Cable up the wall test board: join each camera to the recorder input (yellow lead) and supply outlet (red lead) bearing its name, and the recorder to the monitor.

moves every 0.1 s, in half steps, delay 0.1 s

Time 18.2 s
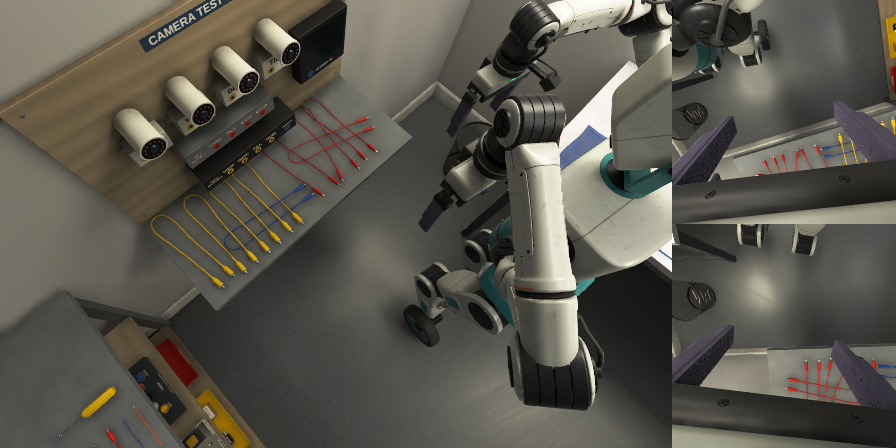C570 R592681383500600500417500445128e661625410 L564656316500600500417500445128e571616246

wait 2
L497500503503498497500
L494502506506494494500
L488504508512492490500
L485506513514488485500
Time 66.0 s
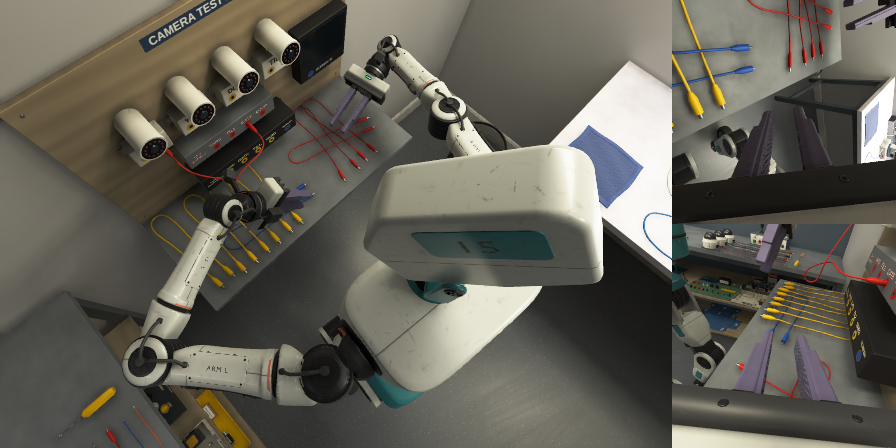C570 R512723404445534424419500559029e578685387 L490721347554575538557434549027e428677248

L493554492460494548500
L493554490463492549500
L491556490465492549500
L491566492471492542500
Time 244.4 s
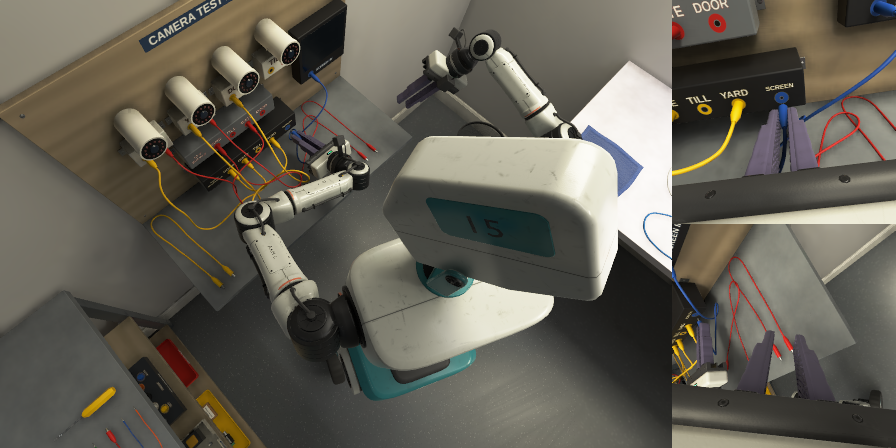C570 R560721427443582500582557498026e644685370 L482738408435535567572500569011e463701323

L489500512
L489498512
L491498511
L490498509
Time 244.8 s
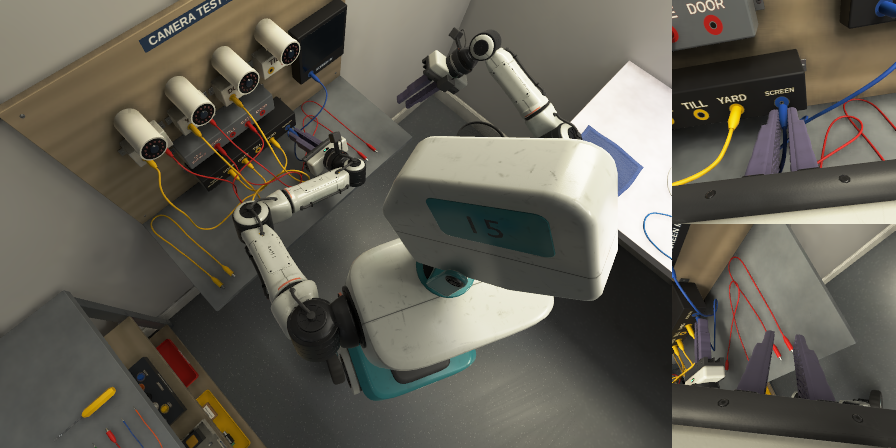C570 R560721427443582500582557498026e644685370 L479738410435536567572501569011e462700323

hold
hold
L495498504
L498498499
L503498495
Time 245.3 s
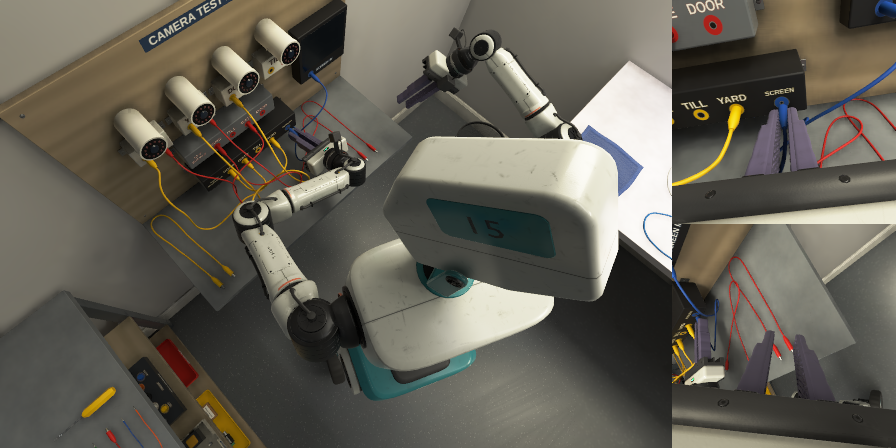C570 R560721427443582500582557498026e644685370 L479738410435536567572500569011e462700323

L506498492500500500500
hold
hold
L495500504
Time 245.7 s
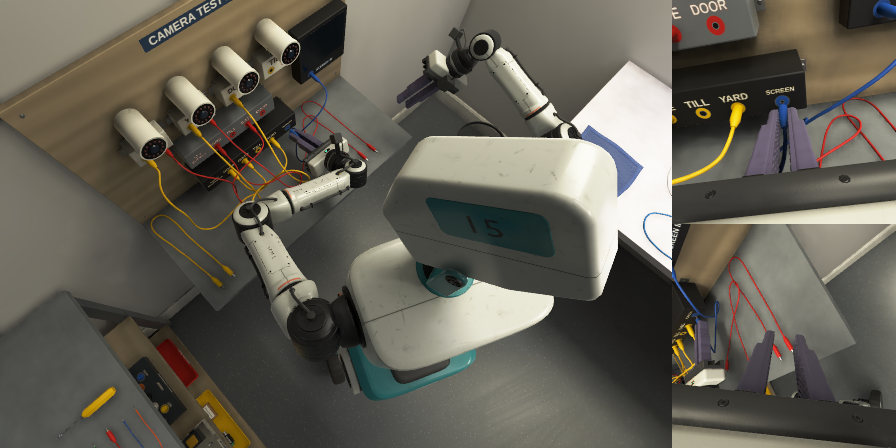C570 R560721427443582500582557498026e644685370 L480738409435536568572500569011e462700323

L492500507
L490500509
L490500509
L492500507
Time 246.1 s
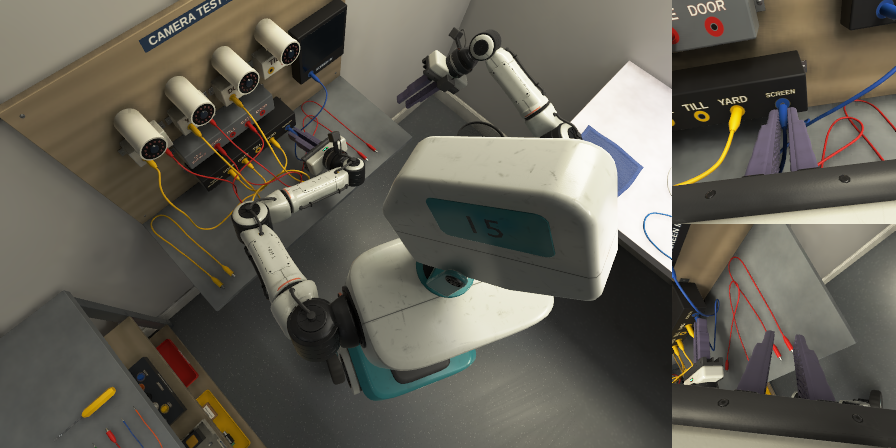C570 R560721427443582500582557498026e644685370 L479738410435536567572500569011e462700323

hold
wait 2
L490500507
L487500512
L484498515
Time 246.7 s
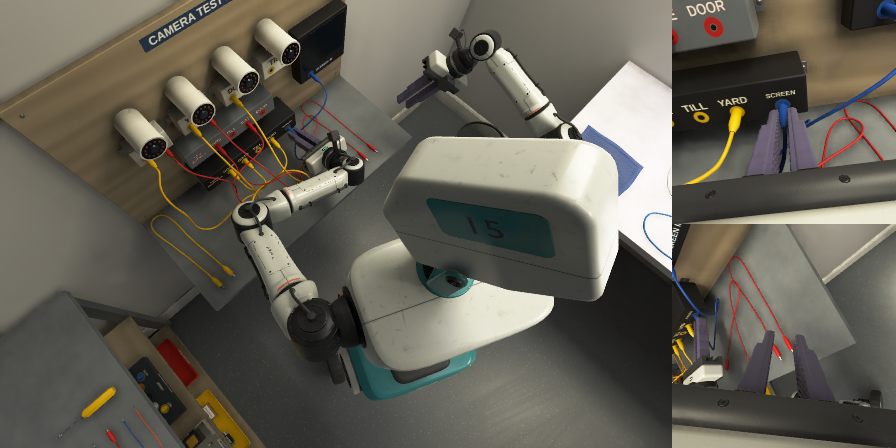C570 R561721427442582500582558498026e644685370 L479738411435536567572500569011e461700323

L480498517
L477498520
L475498520
L478496517
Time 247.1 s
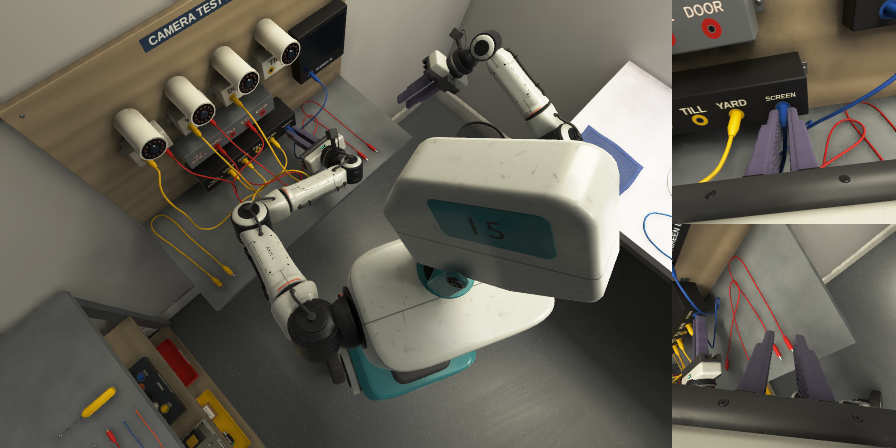C570 R561721427442582500582558498026e644685370 L477738412436537567572501569011e461699323

hold
L483498514
L490498507
L495498504
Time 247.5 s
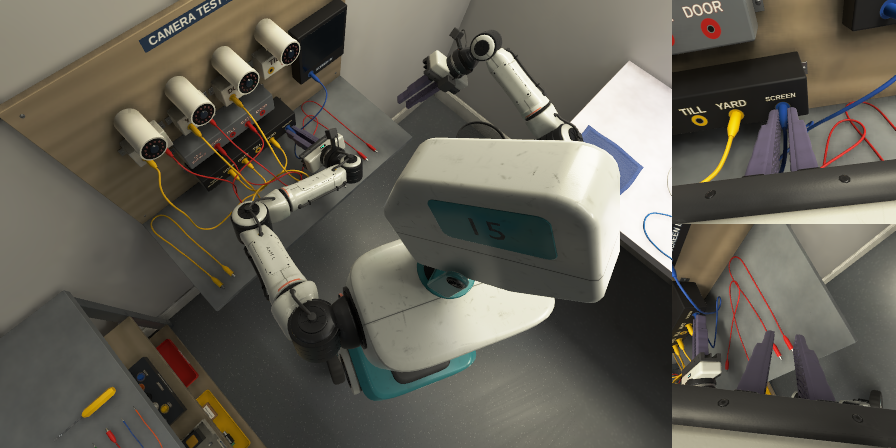C570 R561720427442582501582558499026e644685370 L477738412436537567572501569011e461699323

L499498498
hold
L499498498
hold
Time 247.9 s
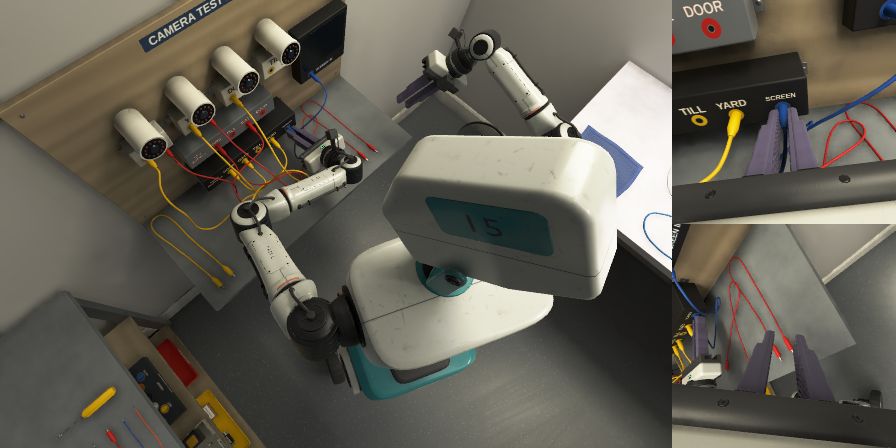C570 R560721427443582500582557498026e644685370 L477738412436536568573500569011e461700323

hold
L499498498501498502513
hold
hold
L501498498502500499500
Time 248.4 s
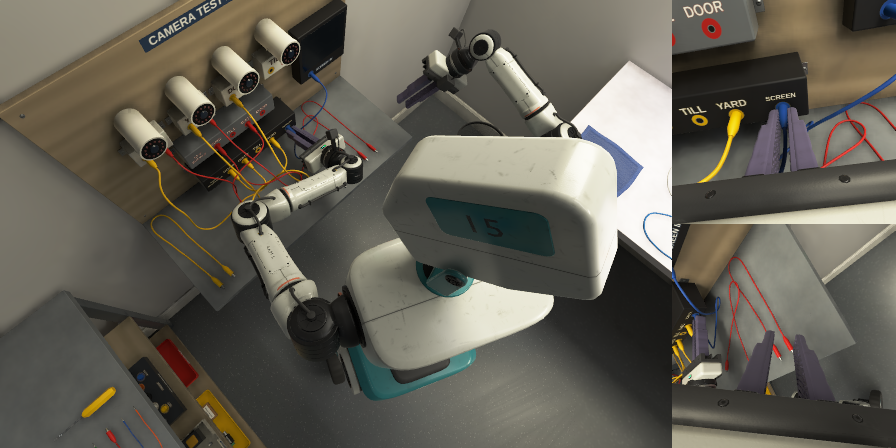C570 R560721427443582500582557498026e644685370 L477738412435536567572501569012e461700323

hold
hold
R498502501509500501503 L508500493
R496502501523502508500 L522496476e506496505
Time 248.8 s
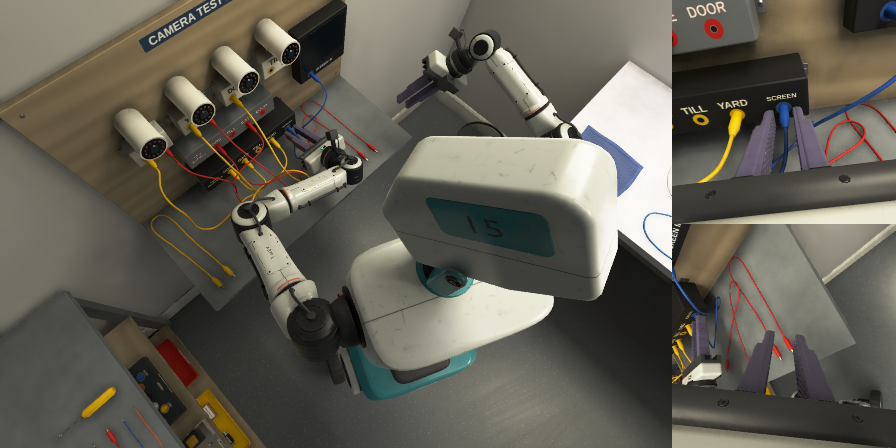C570 R560721427442582501582558499026e644685370 L478738411435535567572500569024e461700322

R494502502538506514500 L540492460500502500500
R492500502550508518500 L555488448500506500500
R487498500555506521500 L565486434498512501500
R487498498555506523500 L575480423500520500500
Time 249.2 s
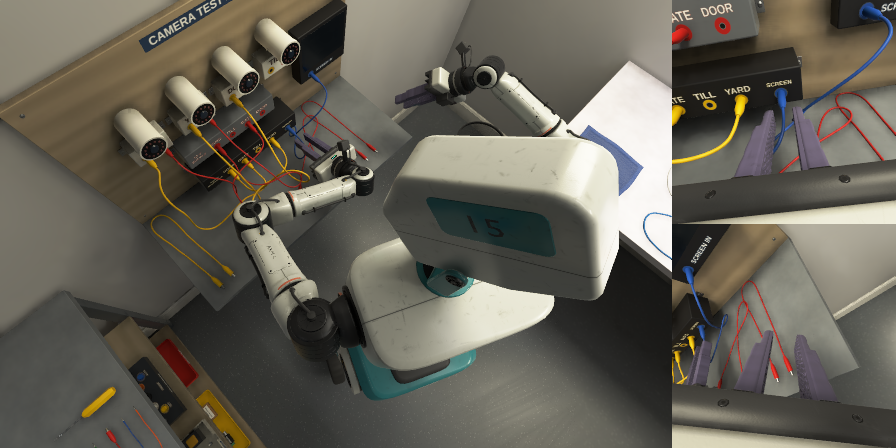C570 R559721427435571528576563514029e656689362 L487736402438536570575500567024e462700323

R486496496552506528500 L576476422502532499500
R485492492552504532500 L575470425503544497500
R484490488550500535500 L561462441509548487503
R483490484549496535500 L540452467516546472500
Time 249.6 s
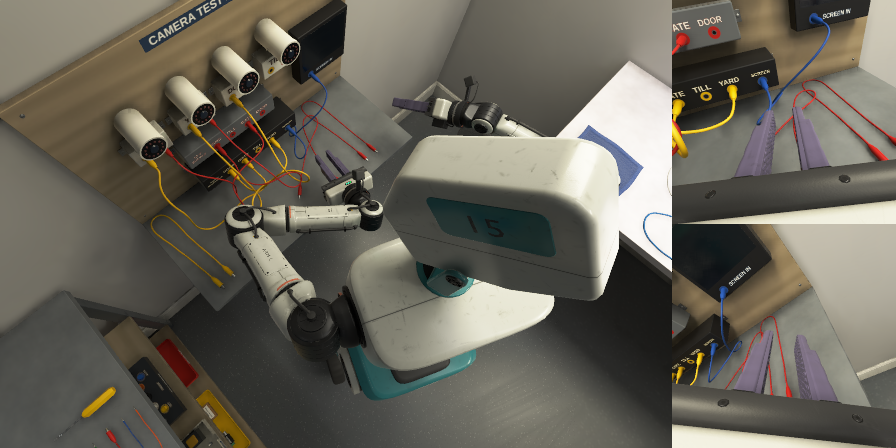C570 R556721427427545551565567535029e668694350 L502731387455535582588498548024e458700320

R482492483548490533500 L520444492523540459500
R483496480551484530500 L508438506526536454500
R487498477551478524500 L503432510526534454500
R486498475551472516500 L502426506526536456500e430464394
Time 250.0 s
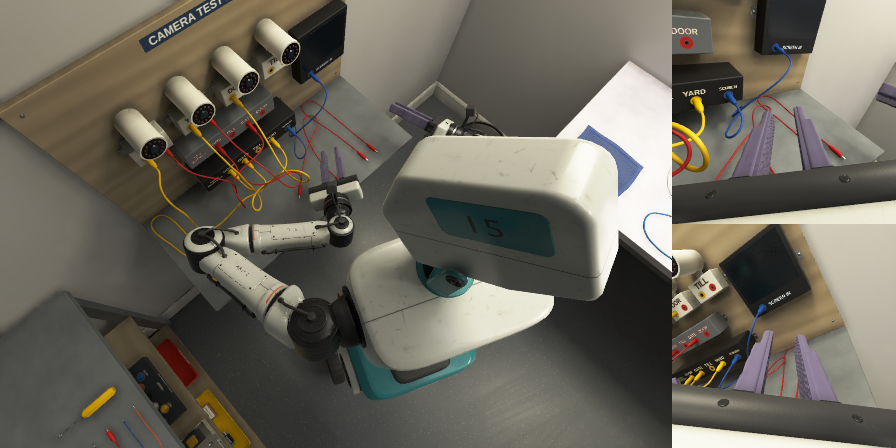C570 R552719422415501553543560567029e669707341 L507718383496526596592464514027e439694305

R485498473549466508500 L506424498528538460500e442468394
R485502471547462502500 L513424488525540465500
R487504471542458495500 L516430470520544475500
R489508470538456488500 L516442449516550485500
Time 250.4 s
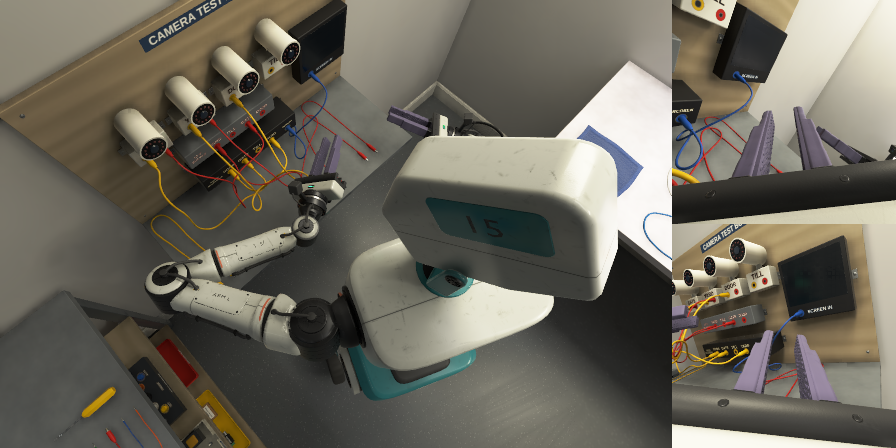C570 R550720417406483530523536590029e664707346 L508703383524507597579441484027e426687283

R492508475531462484500 L510468445507546496500
R495508483521472485500 L504500457497534505500
R496506489513480488500 L501514470493524511500
R497506490510482491500 L501518475491520511500
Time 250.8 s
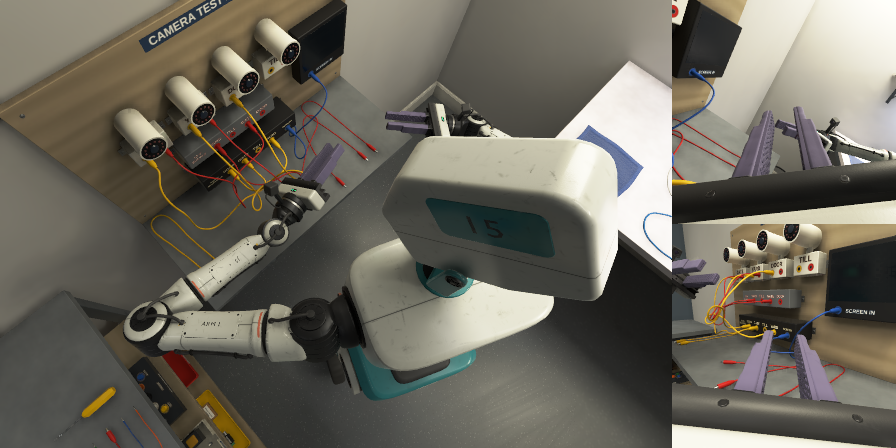C570 R548721412401489500498513599029e657703355 L510695373553500585567439458027e422683262

R497504490510482491500 L503516474493520511500
R496506489512478486500 L498526473490520516500
R497510482516466478500 L493546469480524525500
R497514478520456471500 L488560468473528535500
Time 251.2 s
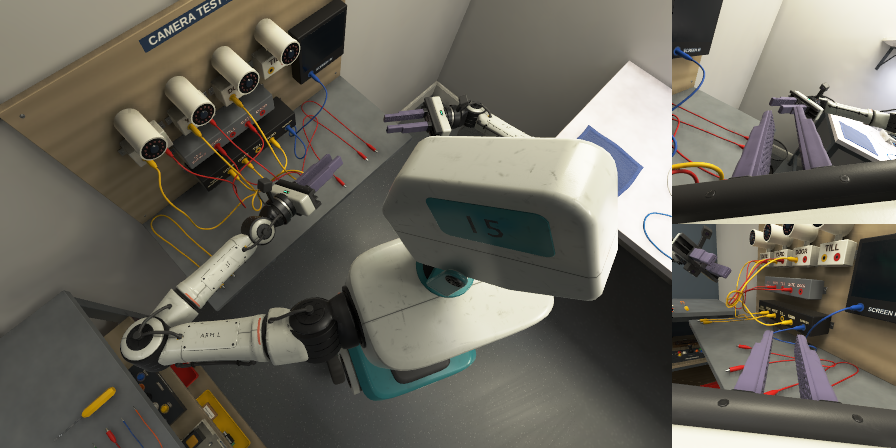C570 R547723409402501481481505598029e653700360 L510701366566514574567443452027e423683255

R499518477521454466500 L480568475467528542500
R500516481517458468500 L473570481464524545500
R502512485515466473500 L469566487464520547500
R501508489511476480500 L464562492465516549500
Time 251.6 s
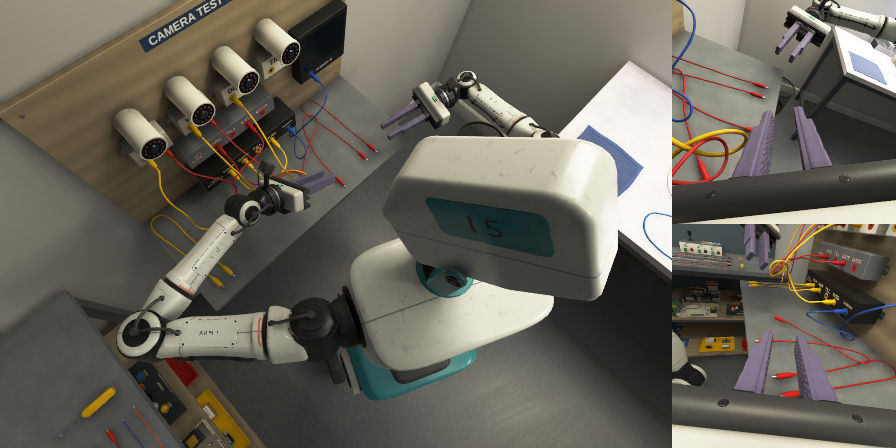C570 R547726405414524455454500589029e639693370 L506714361569546556572452450027e422679259

R500506494505488490500 L461556495463512549500
L458552500463508551500
L456548505461504552500
R500498500 L454546508461500552500
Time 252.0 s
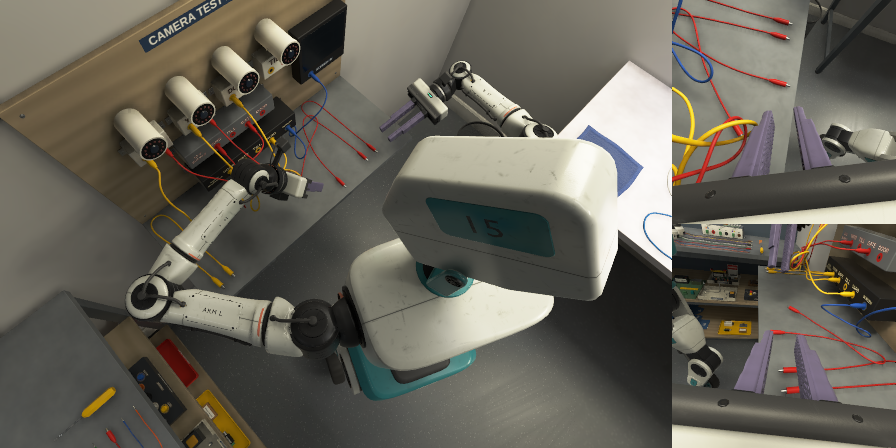C570 R547728403422535447444500583029e633689373 L498726361550580533583468454027e423678276

L451544511464496553500
L453548510467494550500
L463562509473494542500
L473570506482496531500
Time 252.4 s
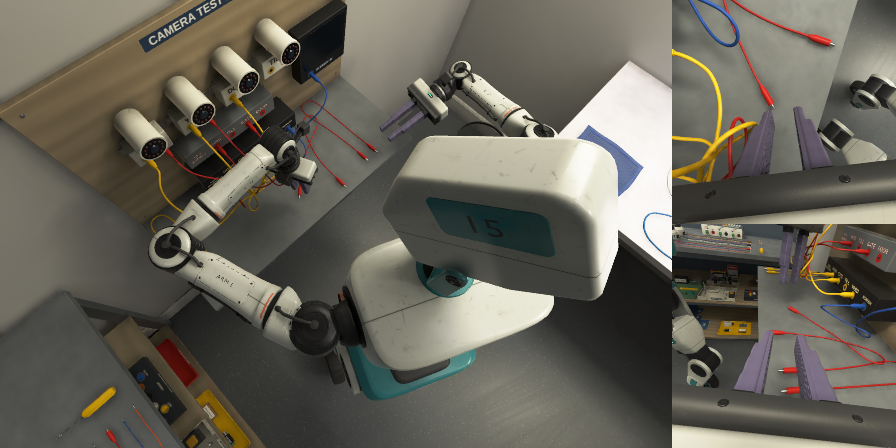C570 R547727403422534447444500583029e633689373 L488736363515599509592490462027e431675298

L486562502490498516500
L496544499497498505500
L500522500
hold
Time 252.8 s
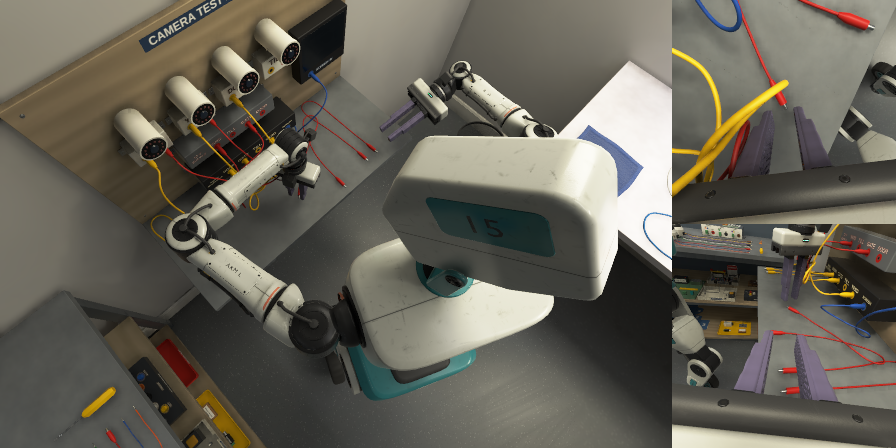C570 R547727403422534448444500583029e633689373 L484749364500600499593500464027e436678306

hold
hold
L502502501500486500500
L503504503500472500500
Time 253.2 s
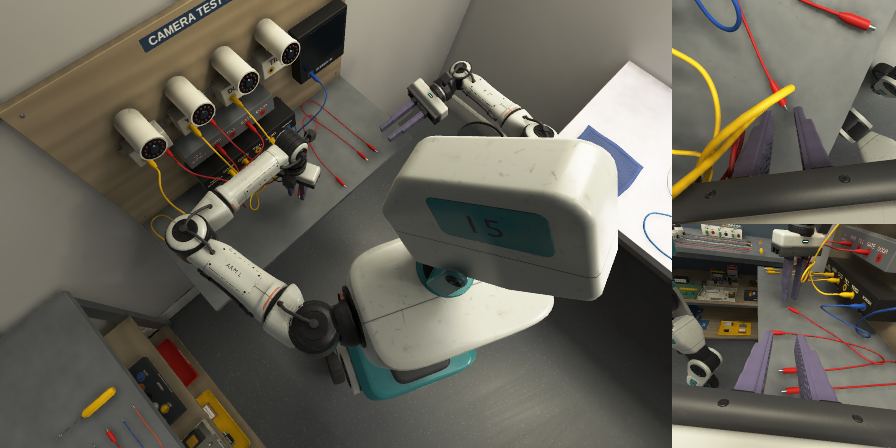C570 R547727403422534448444500583029e633689373 L484750364500600500593500464027e436678306

L503504503500466500500
L503506503500466500500
L503518503500474500500
L502530501500484500500
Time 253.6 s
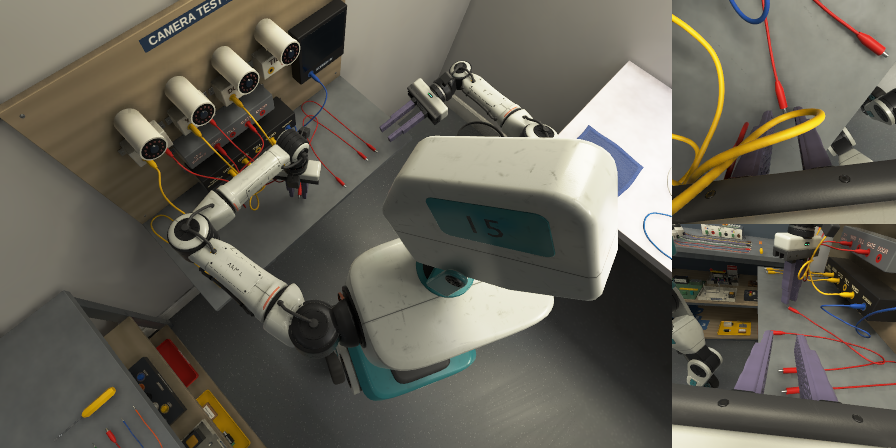C570 R547727403422534448444500583029e633689373 L485751365500600500599500489027e437679307

L502530499500492500500
L502524499
L500514500
L500504500500500500473
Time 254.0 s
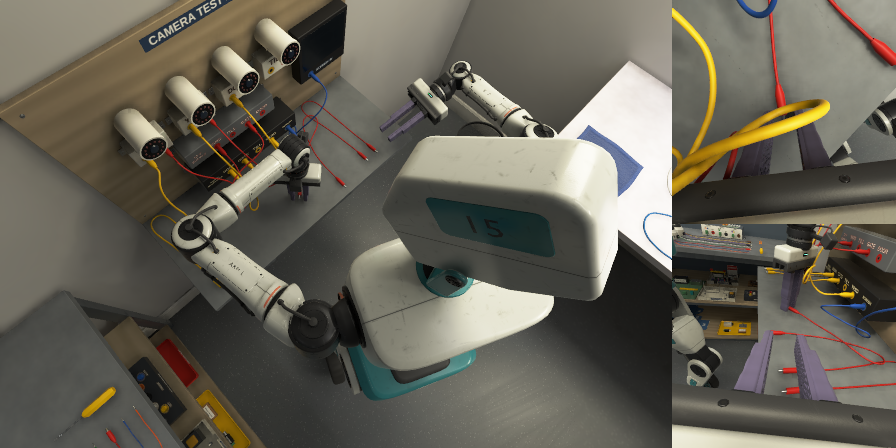C570 R547727403422534448444500583029e633689373 L485757365500600500600500495027e438682307

hold
L500500500
hold
hold
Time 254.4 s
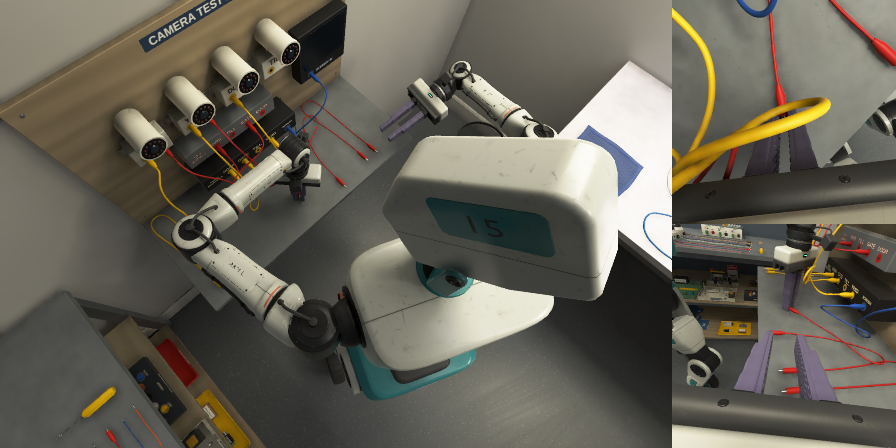C570 R547727403422534448444500583029e633689373 L485757365500600500600500495010e438682307

hold
L502498501
L510486505500504500500
L521476514500508500500
L542478527500514500500
L562484538500522500500
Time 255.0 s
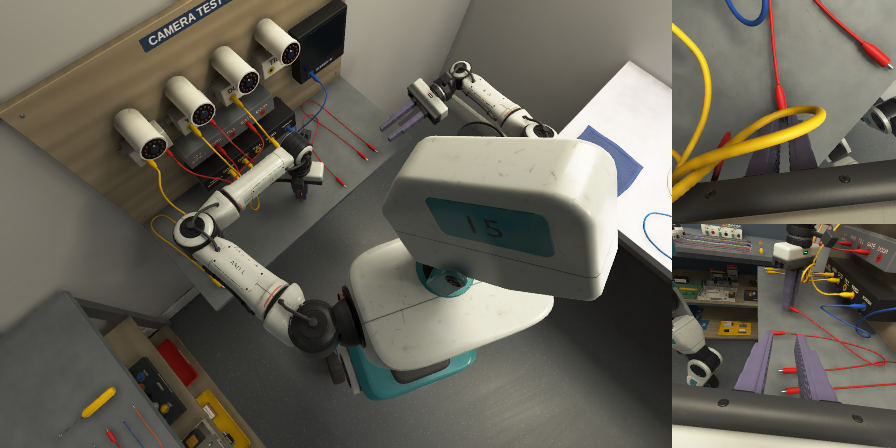C570 R547727403422534448444500583029e633689373 L487755366500600500600500492010e439681309

L573478540500530500500
L574470538500536500500
L572466538502538499500
L573466540502542499500
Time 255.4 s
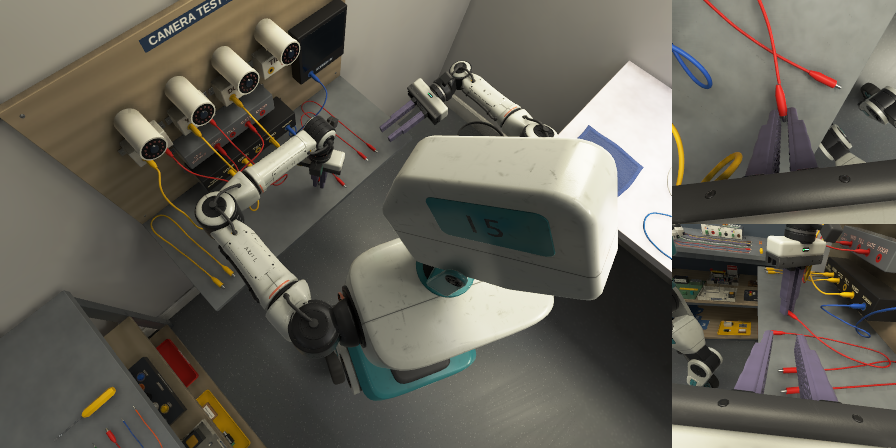C570 R547727403422534448444500583029e633689373 L502750374500600499596500471010e450679320

L575468546502548499500
R499500498 L578470549500554500500
R489504493 L574474549500556500500
R479508486 L566478545502552499500
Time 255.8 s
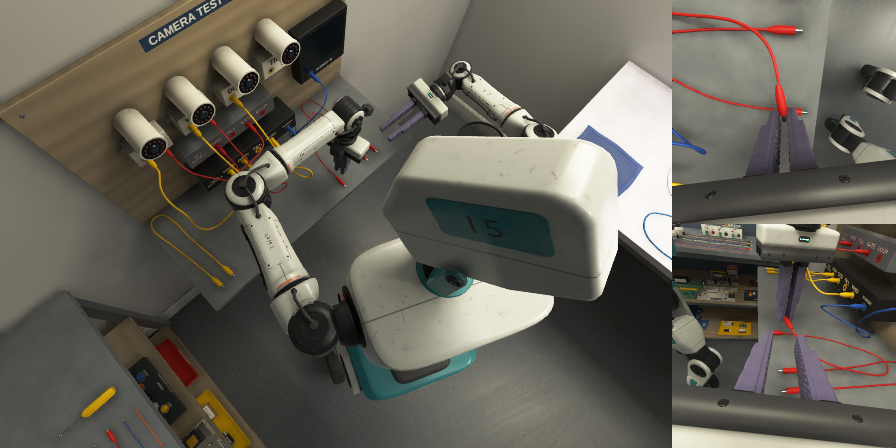C570 R547727403422534447444500583029e633689373 L518743384500600499579500439010e466676331

R466512477 L550486535502538499500
R460514472 L532490524502526499500
R465514475 L516494512502514499500
R473510481e495500504
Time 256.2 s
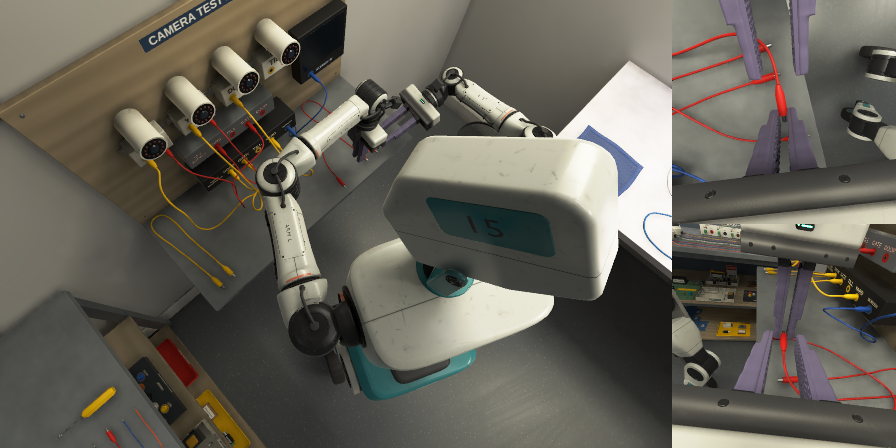C570 R541730399422534447444500583029e633691372 L530739391500600499558500418010e479673336

hold
R495500497
hold
hold
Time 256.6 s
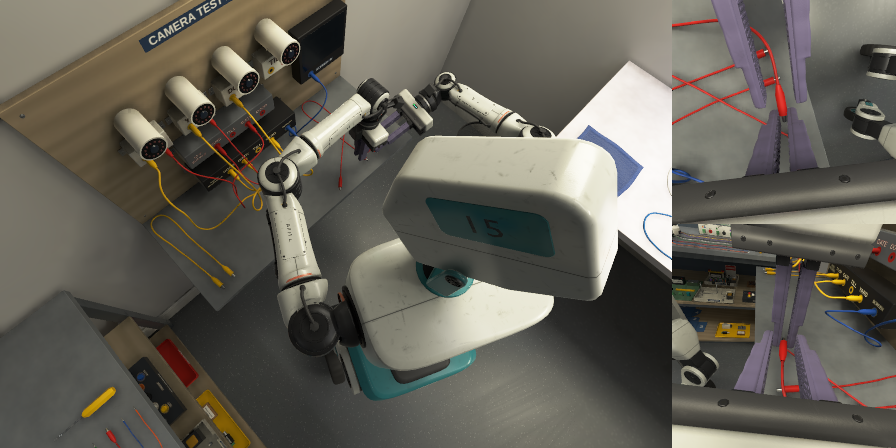C570 R537731396422534447444500583029e633691372 L530739392500600500556500417010e480673336

R498514499500498500500
R493526498
R493530496500496500500
R493526498
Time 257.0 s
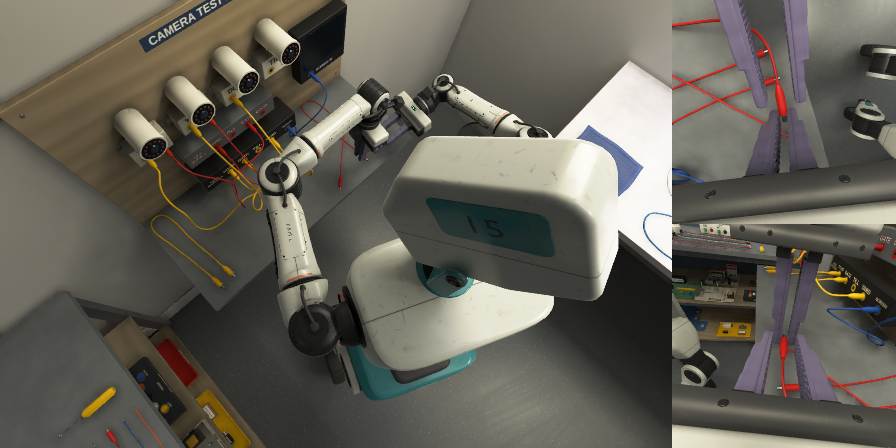C570 R536734396423534447443500582029e631693372 L530739392500600500556500417010e480673336

R493520496
R494514495
hold
R498502501500500500471
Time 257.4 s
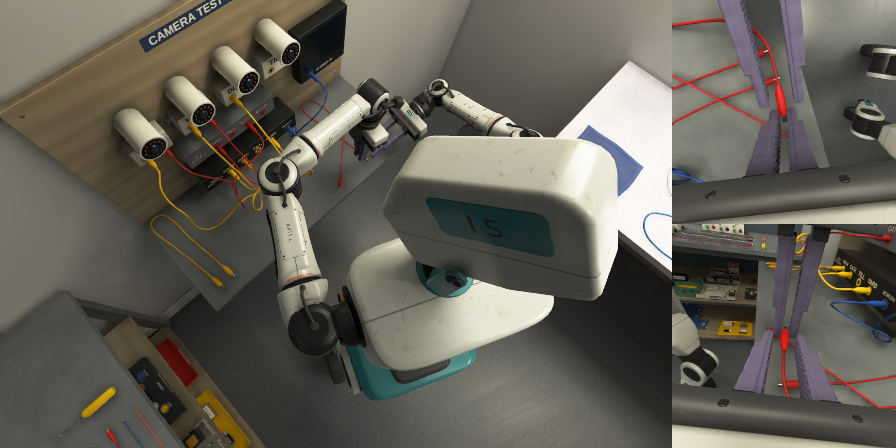C570 R535738395423534446442500582029e628695372 L530739392500600500556500417010e480673336

hold
hold
hold
hold
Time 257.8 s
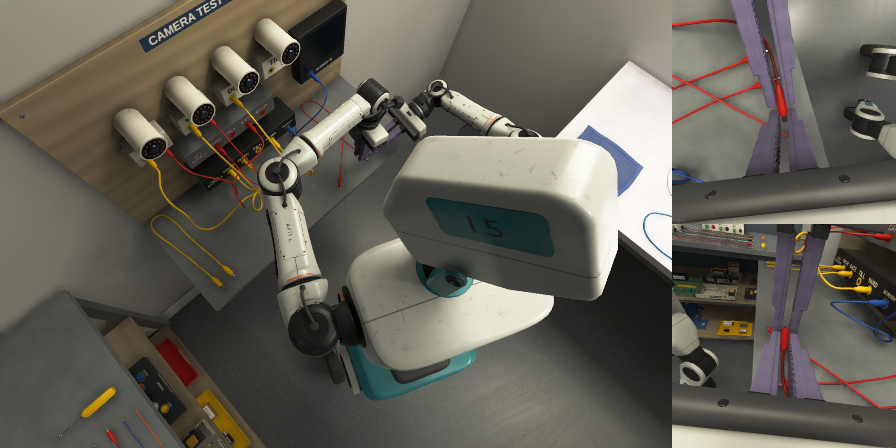C570 R535739395423534446442500582010e628695372 L530739392500600500556500417010e480673336

hold
hold
hold
L500500500500500500516
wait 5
L493494496
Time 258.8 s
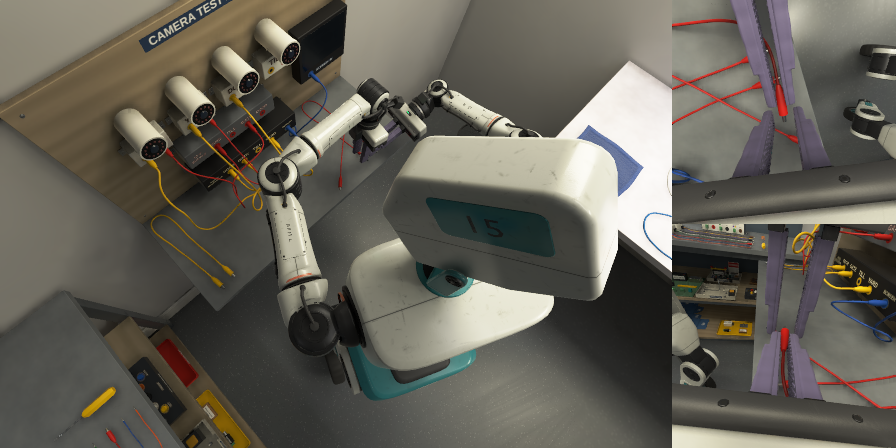C570 R535739395423534446442500582010e628695372 L530739392500600500556500417026e480673336

L481480487500498500500
L474482477500484500500
L473498466500462500500
L474514462500446500500
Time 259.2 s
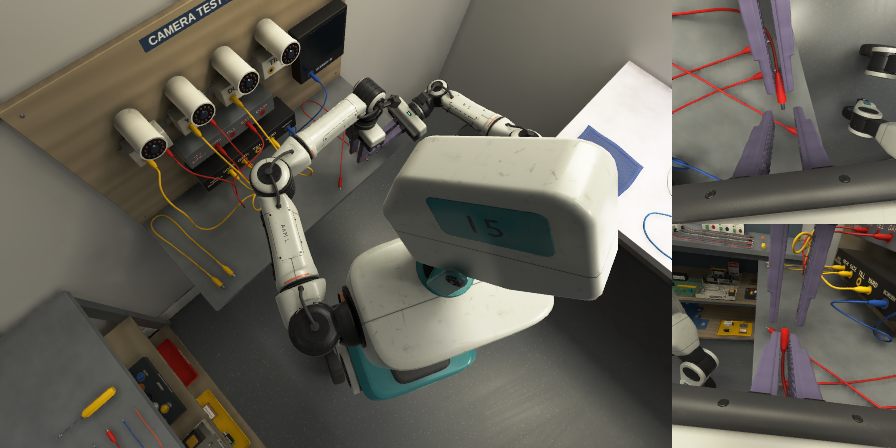C570 R535738395423534446442500582010e628695372 L527736389500600500560500420026e475672335

L476520461498442501500
L476522461498440501500
L476522461500440500500
L476524461500440500500
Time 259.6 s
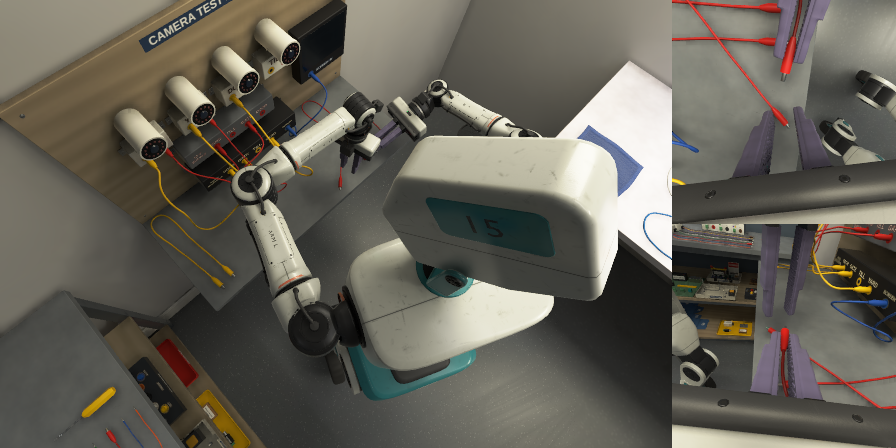C570 R535739395423534446442500582010e628695372 L521740381500600500588500452026e465674331

L476528461499442498500
L482532470500456500500
L491538484498476501500
L496532493498490501500
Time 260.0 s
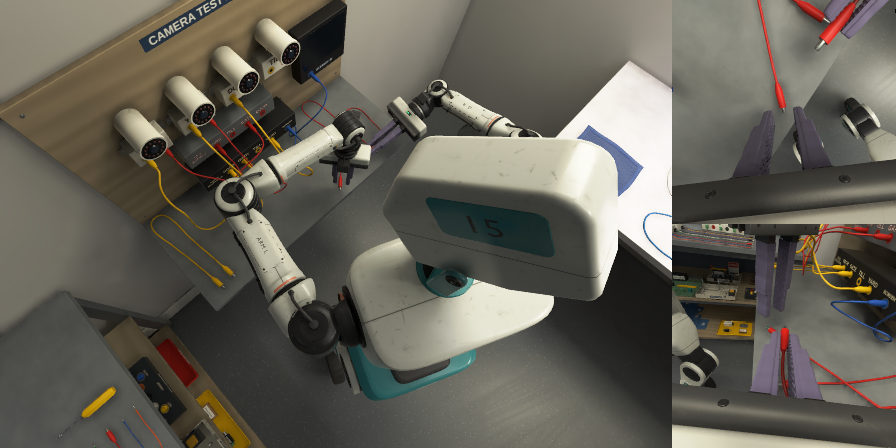C570 R535739395423534446442500582010e628695372 L517746373500600501600500490026e457678326

R500500500 L498516499
hold
hold
hold
